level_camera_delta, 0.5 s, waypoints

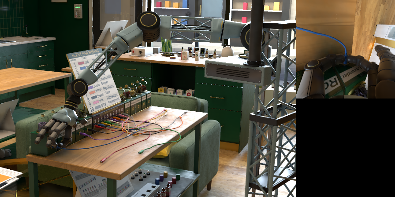R -389 649 1885, -28 86 -43, -39 -51 -76, 3, tips 0 -14 158, 30 95 176, 0 13 161, -30 94 176. Base. Camera 1569, 0 22 98, 100 -2 0

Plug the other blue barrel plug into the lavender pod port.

R495499504500500500497t500516489i500501500m500474482r500500500 B500500500
